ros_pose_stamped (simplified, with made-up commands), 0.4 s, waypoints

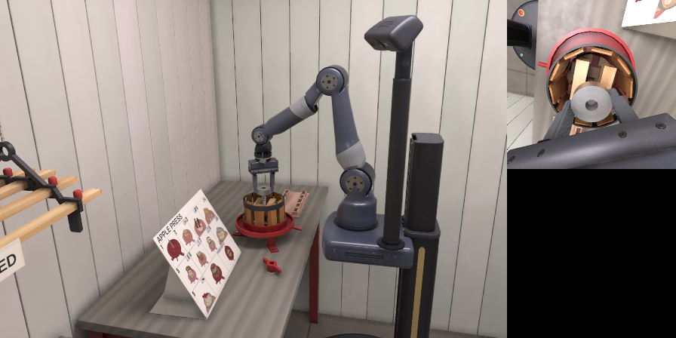R 425 -51 213, 1 0 -100, 87 50 1, 57. Base. Camera 20 1513 817, 26 -92 -31, -96 -26 -3
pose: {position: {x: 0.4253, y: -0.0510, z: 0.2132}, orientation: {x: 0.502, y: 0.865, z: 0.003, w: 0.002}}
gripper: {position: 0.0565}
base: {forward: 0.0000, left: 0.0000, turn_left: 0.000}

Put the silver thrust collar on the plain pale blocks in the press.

pose: {position: {x: 0.4251, y: -0.0502, z: 0.2091}, orientation: {x: 0.501, y: 0.865, z: 0.003, w: 0.002}}
gripper: {position: 0.0420}
base: {forward: 0.0000, left: 0.0002, turn_left: 0.000}
